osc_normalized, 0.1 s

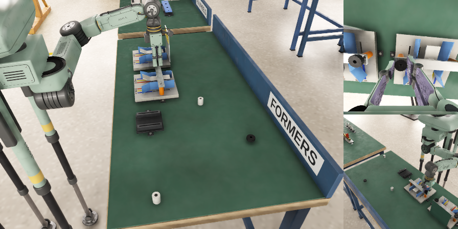R 633 305 96, 0 0 -100, 0 -100 0, 29. Base. Camera 478 -838 687, 14 77 -63, 98 -21 -4

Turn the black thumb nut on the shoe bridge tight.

[-0.004, -0.002, -0.001, -0.001, 0.003, -0.005, 0.34, 0.000, 0.000, 0.000]
